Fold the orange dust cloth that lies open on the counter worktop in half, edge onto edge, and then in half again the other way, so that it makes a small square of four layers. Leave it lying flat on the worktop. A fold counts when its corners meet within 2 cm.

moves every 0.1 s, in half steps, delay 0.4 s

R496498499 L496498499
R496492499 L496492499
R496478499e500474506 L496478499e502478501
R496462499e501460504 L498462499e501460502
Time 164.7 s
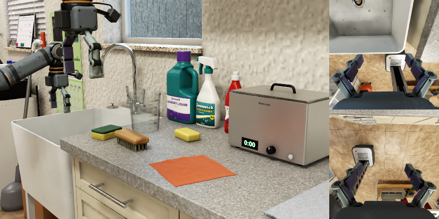C512 R452525458500600500564500423106e397470396 L393578619500600500564500424106e333545569

R494454498e501450502 L498454499e502450501
R494460498e503456503 L496460499e502454501
R496474499e501468504 L496476499e500470500
hold
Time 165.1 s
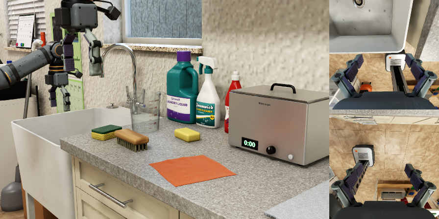C512 R452524458500600500564500423106e397468397 L393576619500600500564500424106e333544569

hold
L498498501
hold
hold
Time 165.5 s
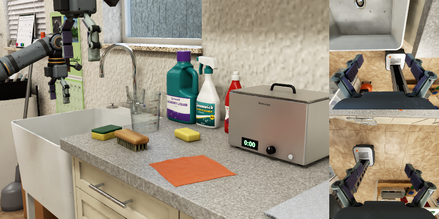C512 R452516457500600500564500423106e398461396 L393569618500600500564500423106e333536569

hold
R501496498501500498500
R512496495504502495500
R527494491506502491500
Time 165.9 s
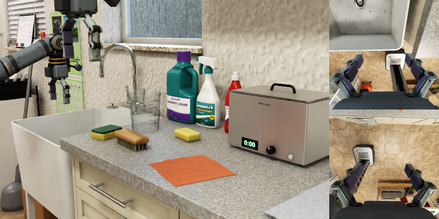C512 R452516458500600500564500423106e397461397 L393569619500600500564500423106e333536569

R543494485512504487500
R560494479513506483500
R574498472516510479500
R586500465516512478500
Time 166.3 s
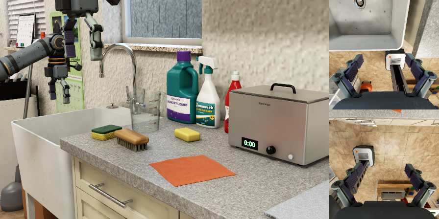C512 R454516457502600501564500423106e398462396 L393569619500600500564500423106e333536569

R595508464519514476500
R600516459519518474500
R603530457519520476500
R602546459516522478500e533606517
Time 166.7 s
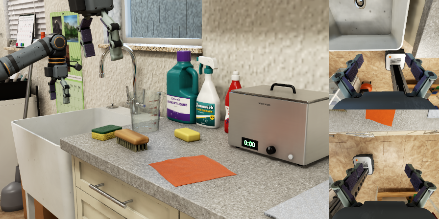C512 R466515453513599511560501420106e400471392 L393569619500600500564500423106e333536569

R599562465513524483500e530610529
R591578479512524487500
R582592495509522490500
R572608516505520495500
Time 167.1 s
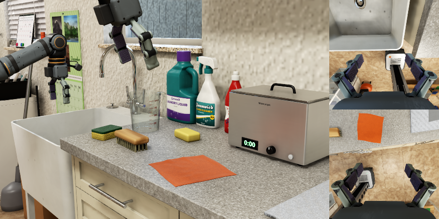C512 R486520445528594521551504414106e405491391 L393569619500600500564500423106e333536569

R558614539502518499500
R543616562499514502500
R527612582497508503500
R515604599494504507500
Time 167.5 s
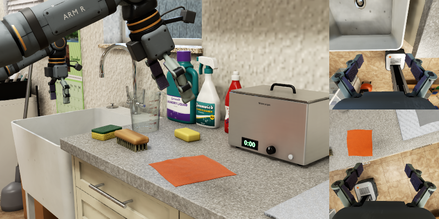C512 R504536442538589524538508408106e411511398 L393569619500600500564500423106e333536569

R501594610492500506500
R491580618490496508500
R483566618490492506500
R476550612488490505500
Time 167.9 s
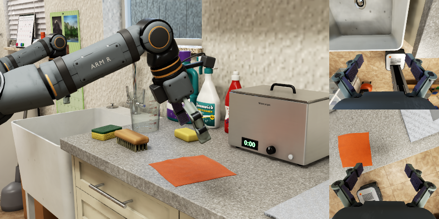C512 R513558454537591521531510406106e416528417 L393569619500600500564500423106e333536569

R473538600489490503500
R474524586491490502500
R477516568494492500500
R483510547496494501500
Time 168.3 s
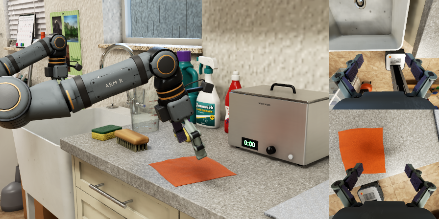C512 R512573476531594517534506406106e418536438 L393569619500600500564500423106e333536569

R489502526
R493498511
hold
hold
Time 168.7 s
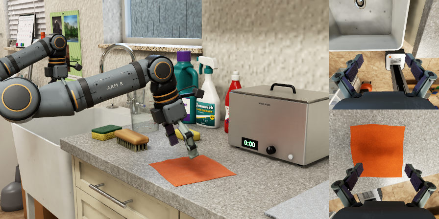C512 R508579492529595513540501408106e417537452 L393569619500600500564500423106e333536568

R496498499
hold
hold
R492496498
R492494498
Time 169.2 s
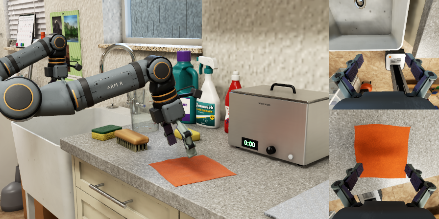C512 R507579494528595513540500409106e417537455 L393569619500600500564500423106e333536568

hold
hold
hold
hold
R496502501500500500460
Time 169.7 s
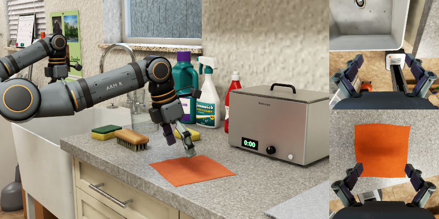C512 R507579494528595513540500409106e416538455 L393569619500600500564500423106e333536568

R493510502500500500460
R493524504498500499460
R493536504
R493538504500500500463
R494532500
R496522499
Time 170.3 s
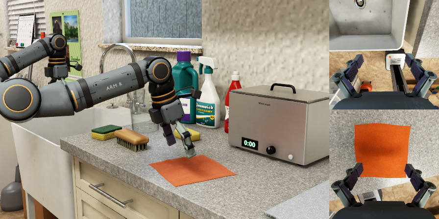C512 R507580494528595513540500409105e416538455 L393569619500600500564500423106e333536568

R496516499
hold
hold
hold
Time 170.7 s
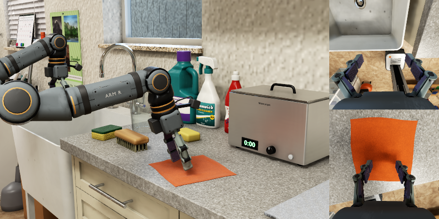C512 R506587495528595512540500409060e415539455 L393569619500600500564500423106e333536568

R496498499
R496500499
hold
R492502498500496500500
R488502497500492500500
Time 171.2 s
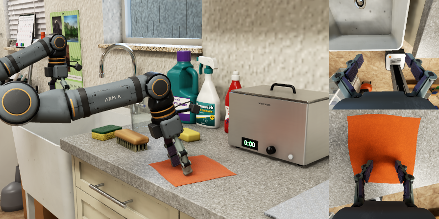C512 R506589495528595512540500409061e415540456 L393569619500600500564500423106e333536568

R481502495500484500500
R475502493500476500500
R471502492500470500500
R471502492500470500500
R477502494498478501500
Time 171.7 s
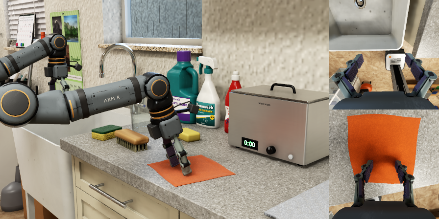C512 R505589495528595514544500410061e414540455 L393569619500600500564500423106e333536568

R485504496498486501500
R490504499499492502500
R494504498500496500500
hold
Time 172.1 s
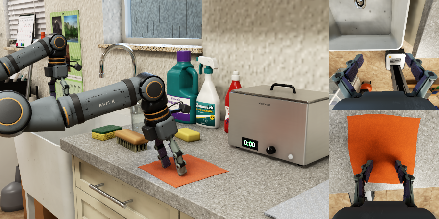C512 R501589494525595518559500419061e412544450 L393569619500600500564500423106e333536569

hold
R498488493500500500490
R500478485499500502490
R504468464499500502490
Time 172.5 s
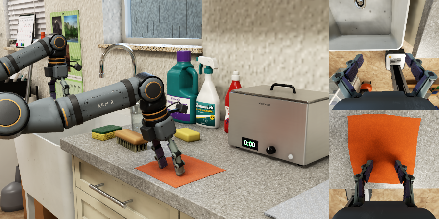C512 R500589494524595519563500422061e412545448 L393569619500600500564500423106e333536569

R507468442499500504476
R508476425498498506500
R509486422498498508481
R507498429
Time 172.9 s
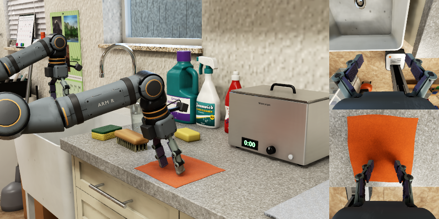C512 R500588493524595519563500422057e412545447 L393569619500600500564500423106e333536569

R506508441499500504500
R503518457
R502522469
R498522485
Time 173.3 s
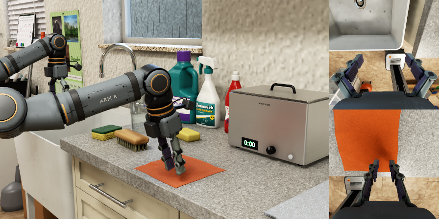C512 R502584478520596519563502423030e415541440 L393569618500600500564500424106e333536569

R498516493
R496508499
hold
hold
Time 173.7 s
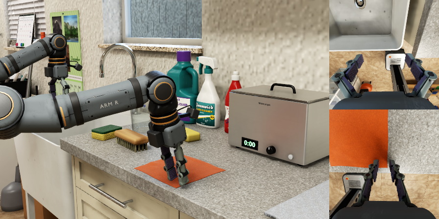C512 R503588471518597518564503423030e415540435 L393569619500600500564500423106e333536569

R496504499
hold
R496504501
R493504502499500502500
